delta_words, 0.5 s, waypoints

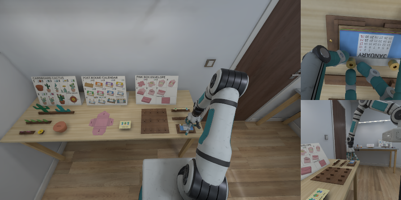R 351 889 499, 0 100 0, -66 0 75, 21, tips 0 -18 146, 112 -36 130, 11 15 147, -11 15 146, -110 -35 132. Base. Camera 936, 0 75 66, 100 0 0

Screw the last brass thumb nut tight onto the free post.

R down 1 cw 5 close 12t500507500i501500500m498498500r505494500l497499497 B500500500
